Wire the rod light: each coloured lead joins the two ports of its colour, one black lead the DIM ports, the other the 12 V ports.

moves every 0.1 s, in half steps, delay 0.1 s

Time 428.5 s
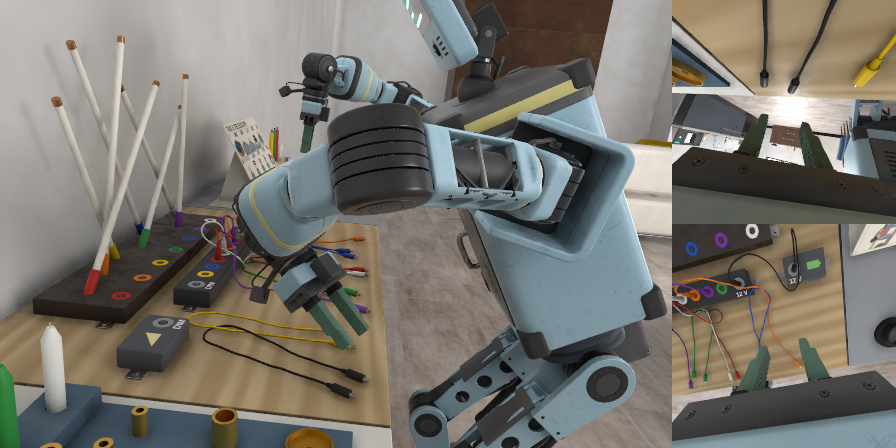C515 R482543584490600500506500600042e548506627 L514584413567564463548500588044e511514374

hold
L502522502500502500481
L504544502500504500500
L504552502
L502552502500502500500
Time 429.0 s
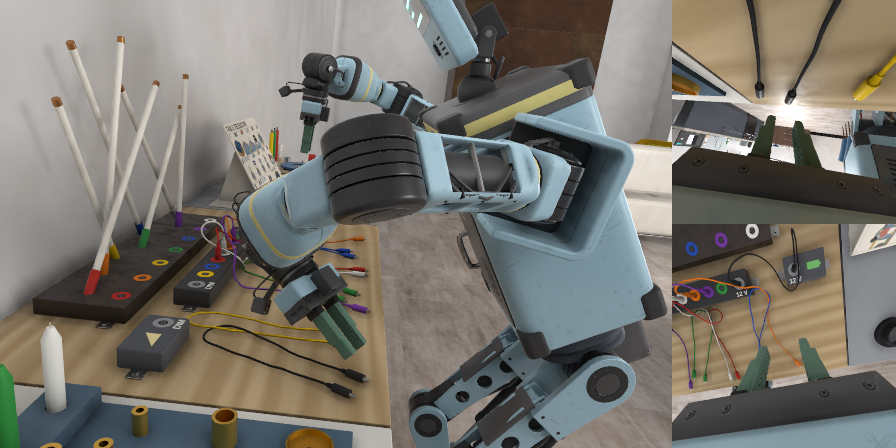C515 R482543584490600500506500600042e548506627 L514591413566564462550500587025e510517375

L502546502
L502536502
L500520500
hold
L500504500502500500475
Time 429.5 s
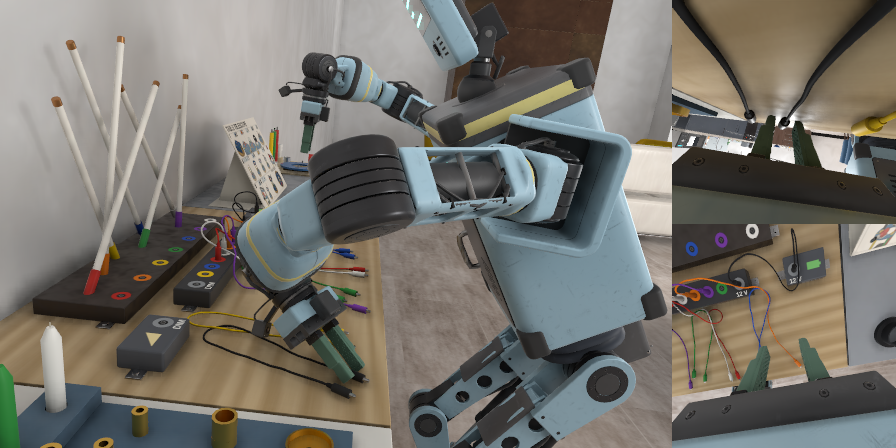C515 R482543584490600500506500600042e548506627 L515599414566564461550500586025e508523377

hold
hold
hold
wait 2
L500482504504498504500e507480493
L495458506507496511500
